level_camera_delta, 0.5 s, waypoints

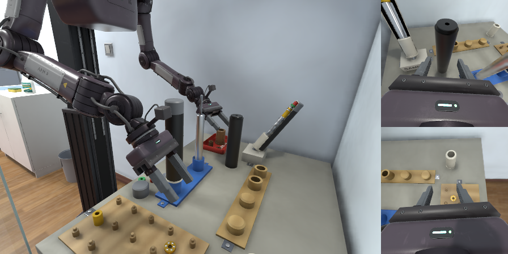R -15 263 344, 61 74 -29, -43 0 -90, 60. L 144 262 756, 57 50 -66, -76 0 -65, 66. Base. Camera 420, 1 34 94, 100 -3 0

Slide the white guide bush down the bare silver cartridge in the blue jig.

R593463426495498490500 L500500500 B500500500
